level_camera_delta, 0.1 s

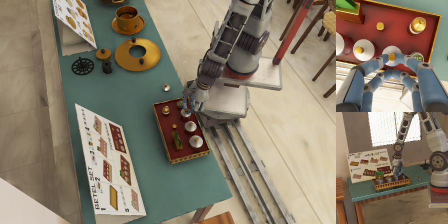R 131 998 656, -26 96 -15, -49 0 87, 8, tips 18 -12 146, 18 12 146, -18 5 144, -18 -6 144. Base. Camera 1105, 3 84 54, 100 -3 0

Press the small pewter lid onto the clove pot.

R500503500500500500492t500518491i500475487m500482490r500518490 B500500500
